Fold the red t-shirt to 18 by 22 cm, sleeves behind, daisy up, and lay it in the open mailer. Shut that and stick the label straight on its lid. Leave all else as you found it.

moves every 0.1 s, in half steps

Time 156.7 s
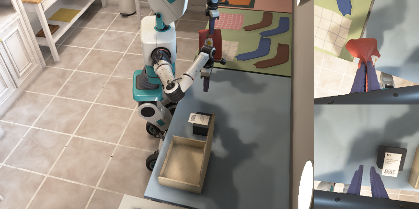C544 R551813599500600500469500405020e504766544 L569784704499600500519500402005e543736772

hold
hold
hold
hold
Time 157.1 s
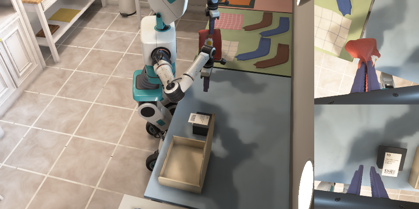C544 R551813599500600500469500405020e504766544 L569784704499600500519500402005e543736772

hold
hold
hold
hold
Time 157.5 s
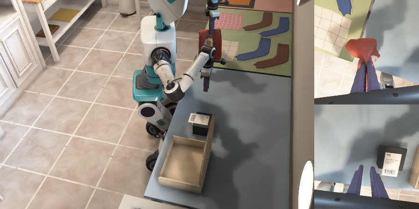C544 R551813599500600500469500405020e504766544 L569784704499600500519500402005e543736772

hold
hold
hold
hold
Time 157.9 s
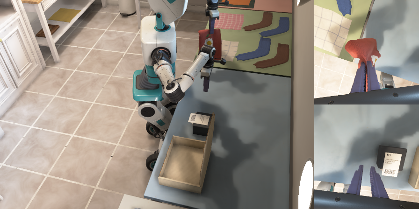C544 R551813599500600500469500405020e504766544 L569784704499600500519500402005e543736772

hold
R500494500 L500496500
R500482500e496480500 L500482500e498482500
R500466500e496462500 L500464500e498466500
